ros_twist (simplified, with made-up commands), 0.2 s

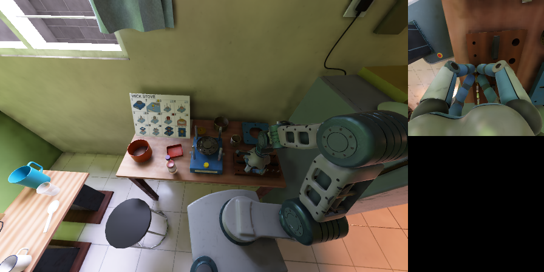R 284 -164 73, 0 0 -100, 44 -90 0, 15, tips 0 -16 158, 17 0 157, 0 18 157, -17 0 158. Base. Head -11 52. Camera 14 149 771, 60 -12 -79, -19 -98 0

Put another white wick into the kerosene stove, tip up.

twist: {linear: {x: 0.000, y: 0.000, z: -0.029}, angular: {x: 0.00, y: 0.00, z: 0.00}}
gripper: {position: 0.005}
thumb: {thumb_x: 0.000, thumb_y: 0.024, thumb_z: 0.001}
index: {index_x: -0.018, index_y: 0.000, index_z: 0.000}
middle: {middle_x: 0.000, middle_y: -0.020, middle_z: 0.000}
ring: {ring_x: 0.018, ring_y: 0.000, ring_z: 0.000}
cmd_vel: {linear: {x: 0.000, y: 0.000}, angular: {z: 0.00}}
head: {pan: 0.00, tilt: 0.00}
